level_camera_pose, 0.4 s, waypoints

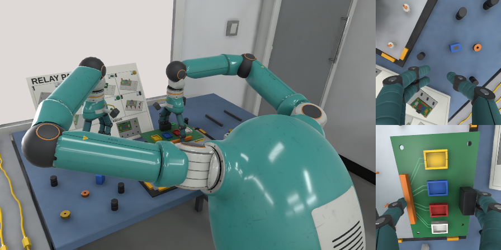R -15 544 994, 0 100 1, -58 -1 81, 113, tips 0 -65 147, 12 65 148, -12 65 148. L -251 506 827, -1 100 0, -42 0 -91, 30, tips 0 24 146, 12 -22 146, -12 -23 147. Base. Camera 623, 4 46 89, 100 -8 0
R496636498500600501442499581113t500500500i500500500m500500500 L437626457499600500458500409030t500500500i500500500m500500500 B500500500

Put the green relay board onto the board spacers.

R487638486499600500442499581098t500527502i500479503m500479503 L437626457499600501458500409030
